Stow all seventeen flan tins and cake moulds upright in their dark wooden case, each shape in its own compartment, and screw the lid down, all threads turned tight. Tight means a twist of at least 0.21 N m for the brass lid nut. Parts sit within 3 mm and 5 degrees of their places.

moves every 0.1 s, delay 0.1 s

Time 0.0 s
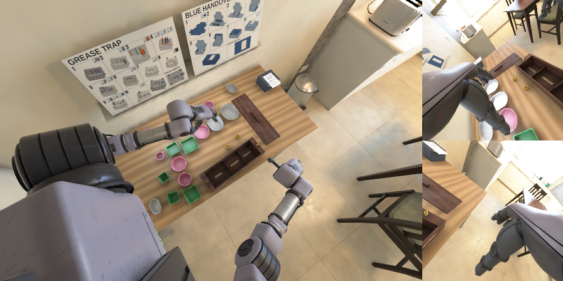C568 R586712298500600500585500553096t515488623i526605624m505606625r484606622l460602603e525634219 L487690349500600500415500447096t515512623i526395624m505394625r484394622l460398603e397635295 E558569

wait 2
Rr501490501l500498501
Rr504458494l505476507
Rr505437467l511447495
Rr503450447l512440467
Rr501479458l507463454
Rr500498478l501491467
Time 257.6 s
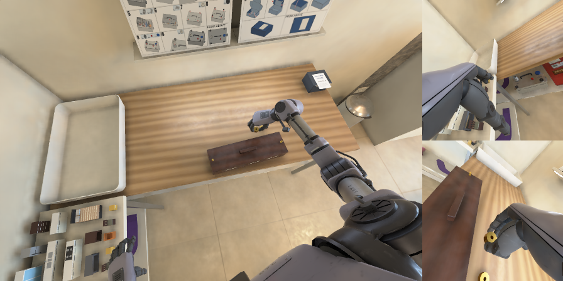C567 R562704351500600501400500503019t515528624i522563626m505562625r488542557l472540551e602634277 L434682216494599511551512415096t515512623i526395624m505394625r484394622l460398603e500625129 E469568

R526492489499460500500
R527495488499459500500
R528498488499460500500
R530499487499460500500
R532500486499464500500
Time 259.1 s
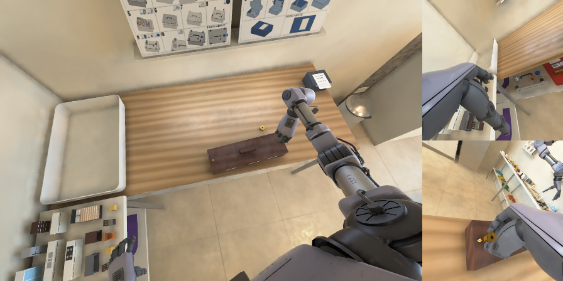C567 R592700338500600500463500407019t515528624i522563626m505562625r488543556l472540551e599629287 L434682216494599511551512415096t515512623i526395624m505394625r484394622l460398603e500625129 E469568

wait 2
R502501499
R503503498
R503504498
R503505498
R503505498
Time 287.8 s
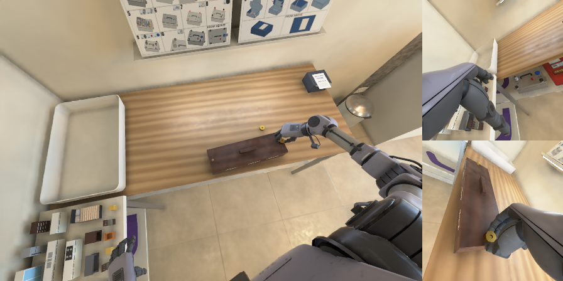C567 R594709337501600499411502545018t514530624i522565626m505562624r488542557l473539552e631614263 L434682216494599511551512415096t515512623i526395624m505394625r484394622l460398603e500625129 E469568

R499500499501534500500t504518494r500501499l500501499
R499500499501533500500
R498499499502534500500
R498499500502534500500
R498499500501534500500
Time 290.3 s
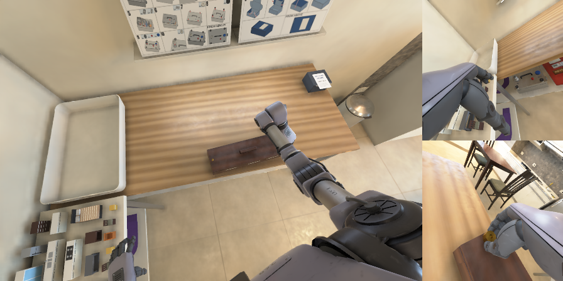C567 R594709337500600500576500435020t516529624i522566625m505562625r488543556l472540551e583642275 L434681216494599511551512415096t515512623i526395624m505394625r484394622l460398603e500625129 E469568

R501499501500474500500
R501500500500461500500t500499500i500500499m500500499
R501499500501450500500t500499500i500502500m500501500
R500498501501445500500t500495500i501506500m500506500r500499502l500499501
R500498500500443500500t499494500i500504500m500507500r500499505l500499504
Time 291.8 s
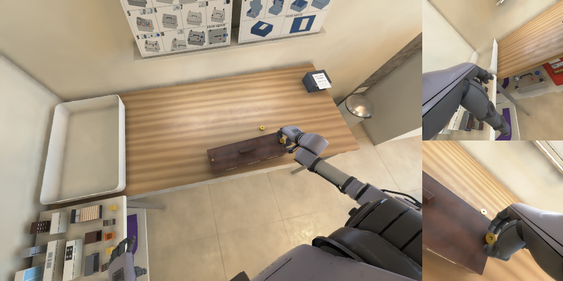C567 R594708337501600500468500595034t515522624i523571625m505571625r489540566l473538559e627624246 L434682216494599511551512415096t515512623i526395624m505394625r484394622l460398603e500625129 E469568

R502501500499467501500
R501500501499468501500
R501499501499468501500
R500499501499466500500
R499499501499464501500
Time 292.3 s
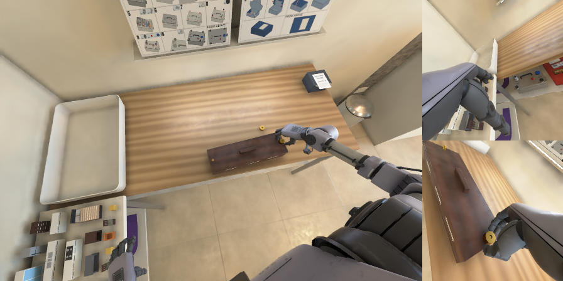C567 R595708337502600501416501555034t515522624i523571625m505571625r489540566l473538559e632613262 L434682216494599511551512415096t515512623i526395624m505394625r484394622l460398603e500625129 E469568

R498499500499460501500
R499498500498454501500
R499499500498448501500
R499499501498443501500
R499499500498443500500
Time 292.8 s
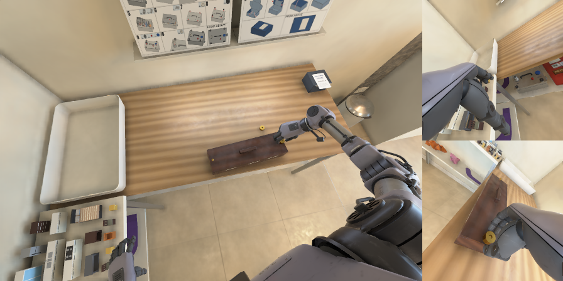C567 R594708338500600501404501471034t515522624i523571625m505571625r489540566l473538559e617622276 L434682216493599511551512415096t515512623i526395624m505394625r484394622l460398603e500625129 E469568

R499499499498443499500
R498499499498444499500
R498499499498451499500
R498499499498460499500
R499499499499467499500
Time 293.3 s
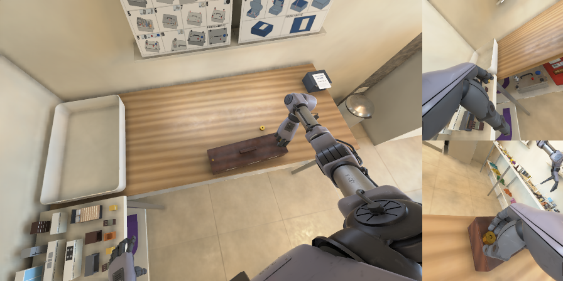C567 R594708337499600501465500406034t515522624i523571625m505571625r489540566l473538559e594630288 L434682216493599511551512415096t515512623i526395624m505394625r484394622l460398603e500625129 E469568

R499499500499475499500
R500500500499486499500
R500500500499495499500
hold
hold
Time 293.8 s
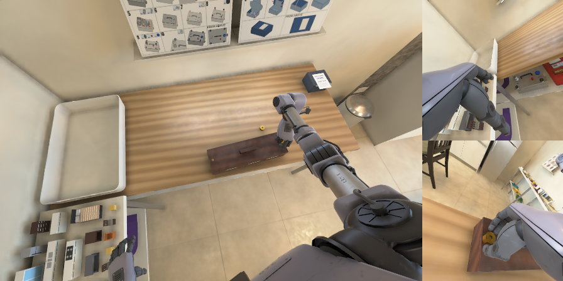C567 R594708337500600500489500401034t515522624i523571625m505571625r489540566l473538559e589632289 L434682216494599511551512415096t515512623i526395624m505394625r484394622l460398603e500625129 E469568

R499502499t500501500i500499500m500499500
R499503499500501499500t500504500i500496500m500495500
Rt500508500i499493500m500492500
R500501500500502500500t500510500i499491500
R500500500500506500500t500504499i500499499m500499499r500500499
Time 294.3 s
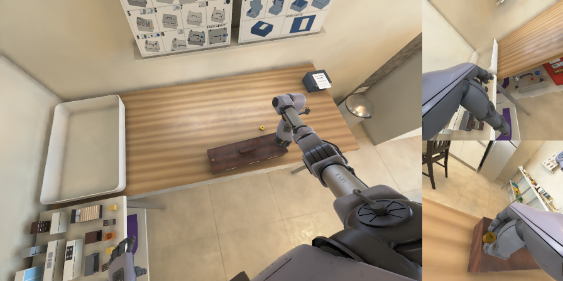C567 R594709337501600500487500401022t515527625i522565625m505564625r489540566l473538559e589632289 L434682216494599511551512415096t515512623i526395624m505394625r484394622l460398603e500625129 E469568

R500500499500510500500t501509497i500497498m500498498r500500497l500500498
R500500499500519500500t502516495i500494498m500494497
R500500499501529500500t502518495i499493499r500500497l500500497
R501500499501542500500t502518494i499492498m500493498r500500497
R500500499500552501500t503518495i499491498l500500498
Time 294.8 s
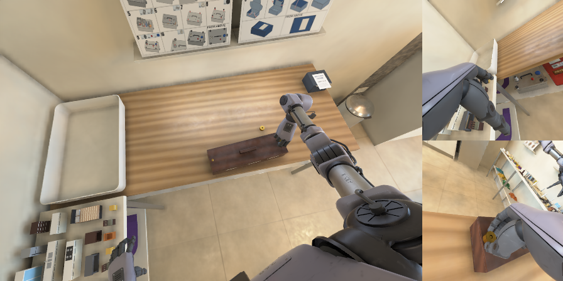C567 R594709337502600501447501415020t514529624i522565625m505564624r489540562l473538556e598630287 L434682216494599511551512415096t515512623i526395624m505394625r484394622l460398603e500625129 E469568

R500500499500557501500m500492498r500500497l500500498
R500500499501559501500l500500498
R500500499501559501500t503518494r500501497l500501498
R500500499501556501500
R500500499501554501500t503519494r500501498l500501498
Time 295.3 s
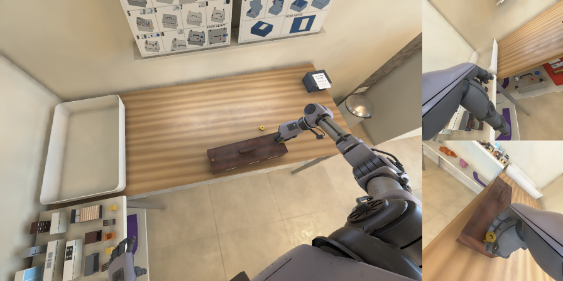C567 R594709337502600499400502493020t514529624i522565625m505563624r488541558l473538554e619622275 L434682216494599511551512415096t515512623i526395624m505394625r484394622l460398603e499625129 E469568

R500501499501549501500
R500501499501544501500
R500500499502538501500i499491497r500501499l500501499
R499500499502534500500
R499500499501533500500
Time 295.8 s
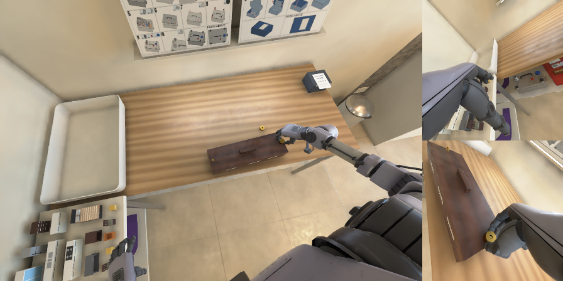C567 R594709337501600499426501567020t515529624i522565625m505563625r488542556l472539552e632613260 L434682216494599511551512415096t515512623i526395624m505394625r484394622l460398603e500625129 E469568

R499500500501534500500
R498500500501535500500
R498500500501535500500
R499500500501541500500
R499500500501550500500
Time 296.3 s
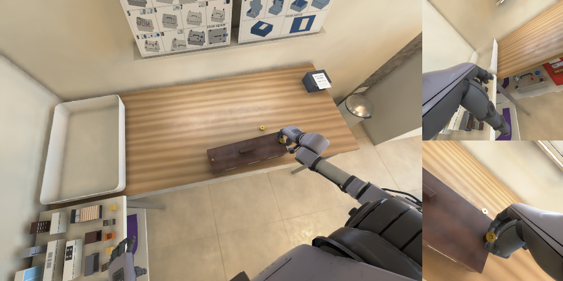C567 R594709337500600499488501599020t514529624i522565625m505563625r488542556l472540551e625626245 L434682216494599511551512415096t515512623i526395624m505394625r484394622l460398603e500625129 E469568

R499500500502555499500
R499500500501558499500
R499500501501557499500
R499500501500557499500
R499500501500557499500t504519494r500501500
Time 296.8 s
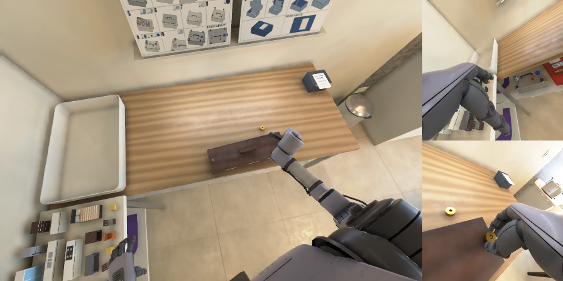C567 R594709337500600500572500570020t514529624i522565625m505563625r488542556l472540551e607640243 L434682216493599511551512415096t515512623i526395624m505394625r484394622l460398603e500625129 E469568

R499500501500557499500
R500499501500557499500
R500499501500558499500
R500499501499556499500
R500499501499556500500
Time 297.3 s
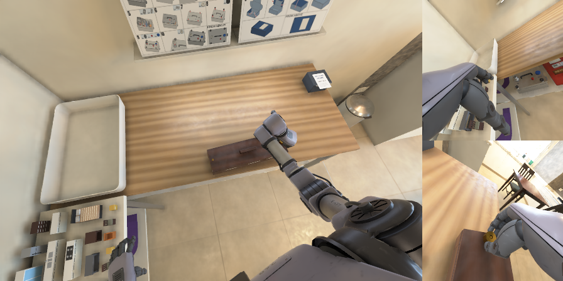C567 R594709337500600501593500463020t515529624i522565625m505563625r488543556l472540551e585645267 L434682216493599511551512415096t515512623i526395624m505394625r484394622l460398603e500625129 E469568

R500499500500539500500
R500499500500518499500
hold
R500499500499501500500
hold
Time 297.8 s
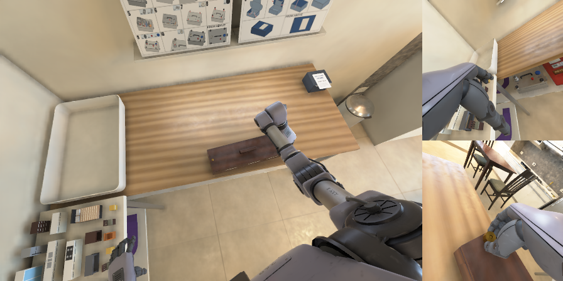C567 R594709337501600500575500433020t515529624i522565625m505563625r488543556l472540551e582642275 L434682216494599511551512415096t515512623i526395624m505394625r484394622l460398603e500625129 E469568

hold
R501499500500497500500t503517495i499492498
R501499500500492500500t501508498i500496499m500497499
R501499500500482500500t499500500i500501500m500501500
R501500500500471500500t499500500
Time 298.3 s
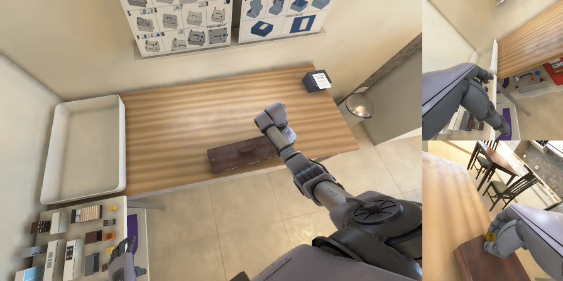C567 R594709337500600500583500444022t516528624i522566625m505564625r488543556l472540551e583643272 L434681216494599511551512415096t515512623i526395624m505394625r484394622l460398603e500625129 E469568

R501499500500458500500t499500500i500501500m500501500
R500499500500448500500t500500499i500501500m500501500
R500499499500443500500t500499500i500502500m500502500
R500499499500442500500t500495500i500505500m500506500r500499501l500499501
R500499500500443500500t500494500r500499505l500499504
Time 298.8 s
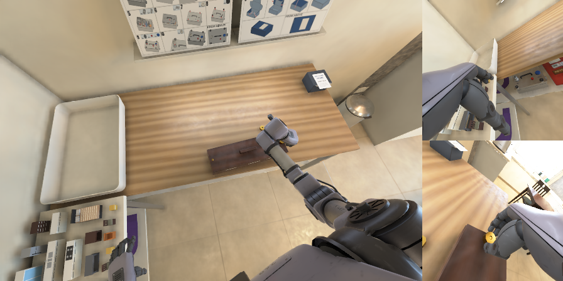C567 R594708337501600499598499520026t515526624i522568625m505566625r488543556l472540551e590646257 L434682216494599511551512415096t515512623i526395624m505394625r484394622l460398603e500625129 E469568

R500499500501443501500t500496500i500502500r500499505l500499504
R500500500501444501500t500499500r500499505l500499505
R500500500500443501500r500499505l500499504
R499500500500443501500r500499504l500499503
R500499500500442501500i500501500r500499503
